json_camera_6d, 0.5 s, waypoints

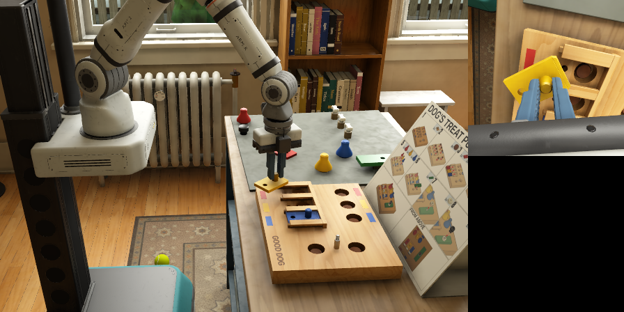R 104 43 1352, -1 89 45, 93 -16 32, 15. Base. Camera 751, 0 -89 -45
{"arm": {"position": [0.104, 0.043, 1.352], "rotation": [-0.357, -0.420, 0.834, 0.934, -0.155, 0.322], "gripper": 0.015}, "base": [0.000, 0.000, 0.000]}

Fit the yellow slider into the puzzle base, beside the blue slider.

{"arm": {"position": [0.091, 0.072, 1.311], "rotation": [0.258, -0.435, 0.862, 0.966, 0.119, -0.229], "gripper": 0.000}, "base": [0.000, 0.000, 0.000]}
